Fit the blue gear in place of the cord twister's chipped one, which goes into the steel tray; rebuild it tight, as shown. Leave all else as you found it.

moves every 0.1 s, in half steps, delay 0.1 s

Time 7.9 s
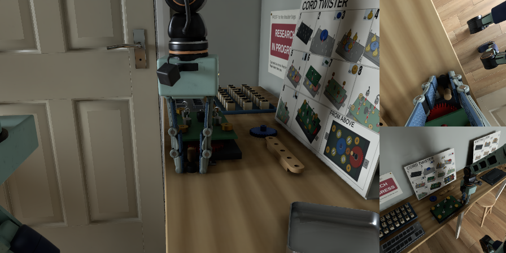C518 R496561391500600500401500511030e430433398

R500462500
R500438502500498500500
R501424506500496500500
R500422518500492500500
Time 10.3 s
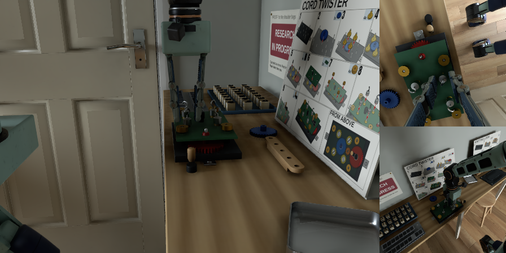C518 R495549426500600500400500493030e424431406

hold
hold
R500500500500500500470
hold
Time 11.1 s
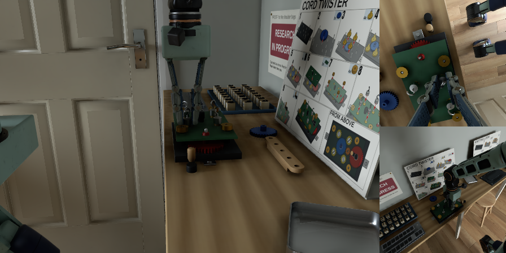C518 R495550426500600500400500493017e424431406

R500496500
R500480500
R500464500
R502454498
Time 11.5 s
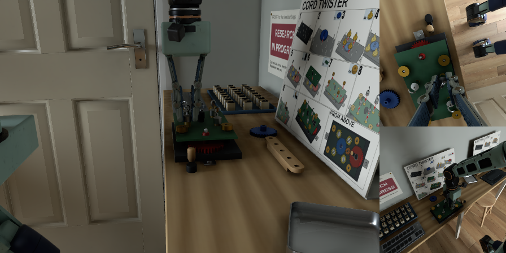C518 R495547426500600500400500493017e423431406

R505450493
R516460482
R531476469
R547490449
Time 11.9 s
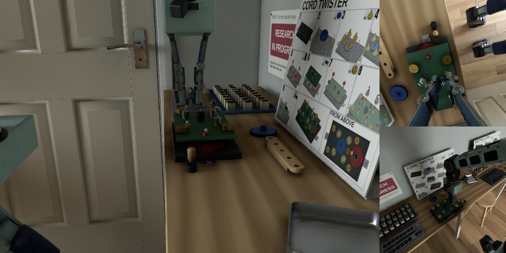C518 R497538423500600500400500493017e420430404

R560498434
R565502427
R565504427500500498500
R558516436
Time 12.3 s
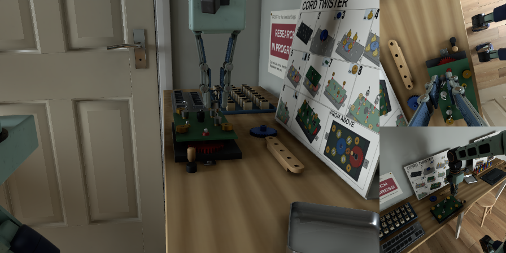C518 R510537409499600501400499493017e429433402

R547534447e544522479
R531554465
R520570478
R509574491
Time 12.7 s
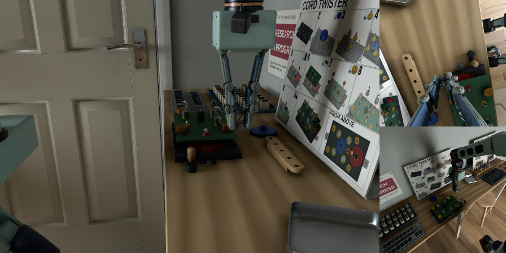C518 R519546398499600501400499493017e439438398

R502566498
R500552500
R500536500
R500518500
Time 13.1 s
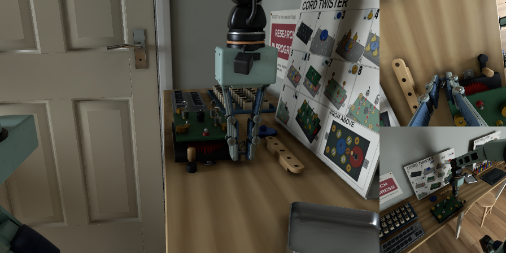C518 R520560398500600500400500493017e446443398

R498506500
hold
hold
R500502500500500500513
R500498500
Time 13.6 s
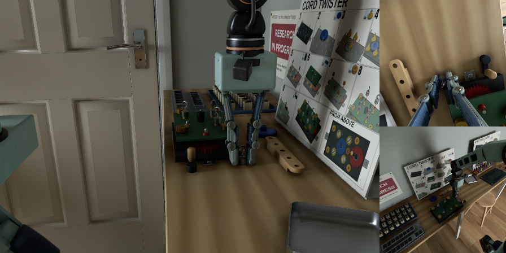C518 R520561398500600500400500493017e446443398

R500476500
R500452500
R498434502
R499426506
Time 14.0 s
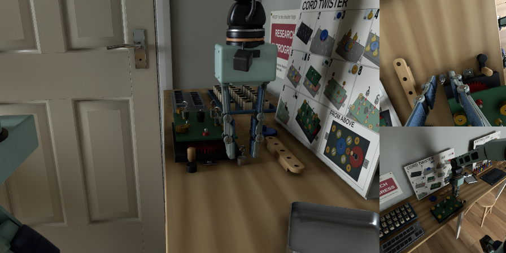C518 R520556398500600500400500493030e444441398

R496426521
R490438537
R482458560
R476476577
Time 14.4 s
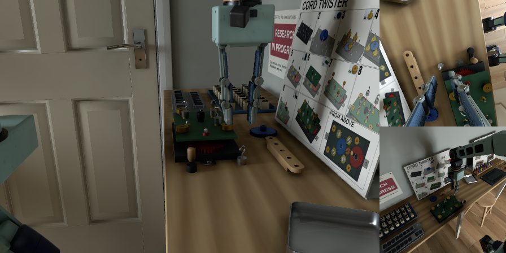C518 R519541402501600500400501493030e437437400

R475490587
R475498587
R477502573
R483500552
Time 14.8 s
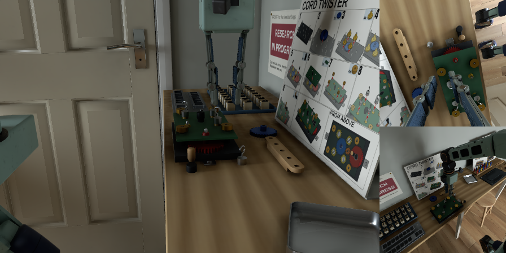C518 R513537420500600500400500493030e433435405

R493498527
hold
R500500500
hold
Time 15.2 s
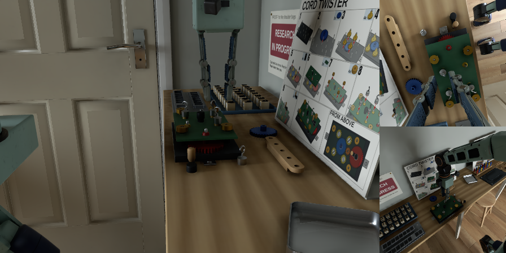C518 R511537427500600500400500493030e432434407

R500504500
R500518498
R500532498
R500542500
